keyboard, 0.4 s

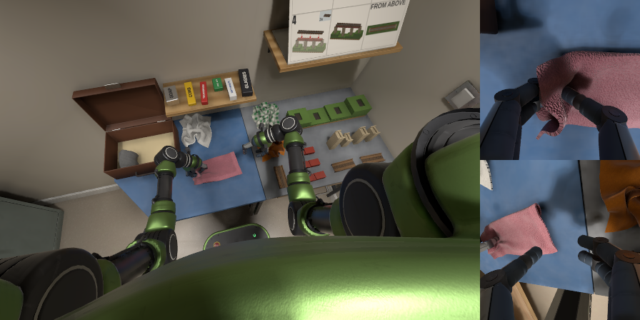R 56 832 413, -34 94 -4, 93 35 9, 47, tips 0 -33 146, 12 32 147, -12 32 147. L -209 922 349, 5 100 2, 96 -5 27, 5, tips 0 9 141, 12 -11 144, -12 -13 145. Base. Camera 938, 0 91 41, 100 0 0

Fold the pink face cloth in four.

L> d2 x5 thumb 0 -1 0 index 0 1 -1 middle 0 2 -1
